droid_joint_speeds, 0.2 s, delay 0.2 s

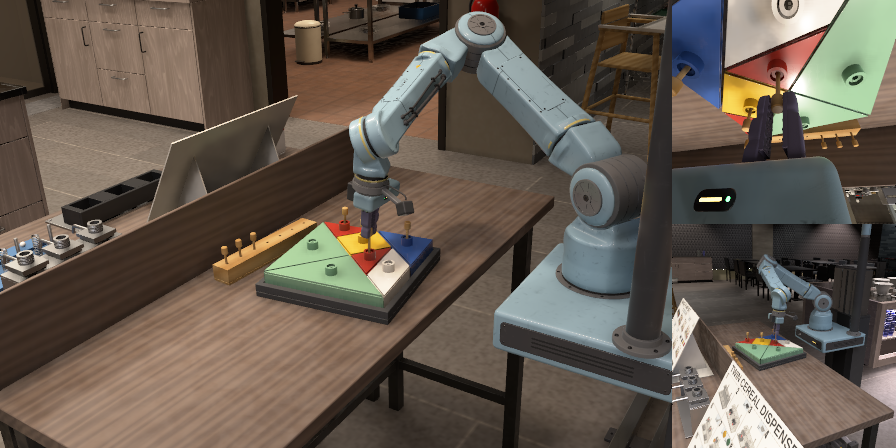R joints 26 57 79 121 130 -76 -70, 464 178 915, 11 0 -99, 1 100 0, 11. Torso joints 502. Base. Camera -274 1289 1530, 54 -74 -41, -82 -57 -4

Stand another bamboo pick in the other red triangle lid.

[-0.02, 0.03, -0.05, 0.01, -0.07, 0.03, 0.02, 1.00, 0.000, 0.000, 0.000, 0.00]
